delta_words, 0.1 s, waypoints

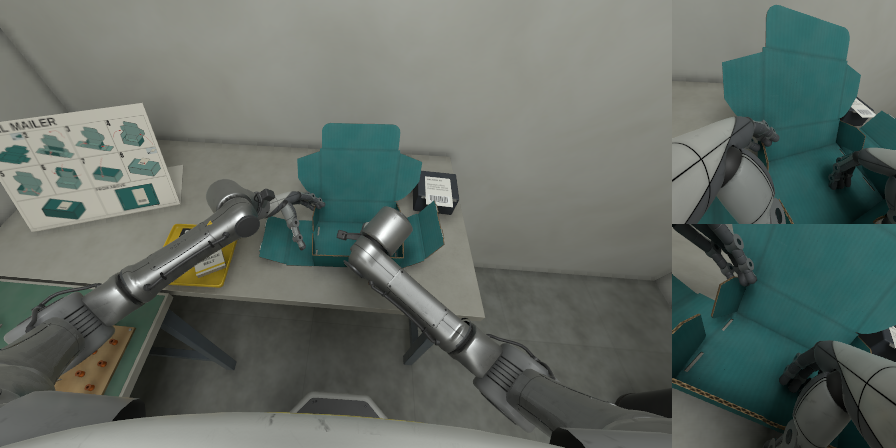R 74 683 397, -14 97 -19, 15 21 97, 67, tips 12 9 134, 25 93 135, 6 91 134, -12 90 132. L -57 615 454, 67 69 -28, -22 -18 -96, 104, tips 7 26 126, 25 -128 125, 9 -130 125, -13 -132 120. Base. Head 3 53. Camera 709, 0 80 60, 100 0 0

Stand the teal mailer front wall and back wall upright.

R down 8 near 3 tipnear 2 close 5t500501500i500496500m500497501r500496500 L right 6 down 10 near 21 tipaway 1 ccw 1t500501500m495503501r501504502 B500500500 E501500
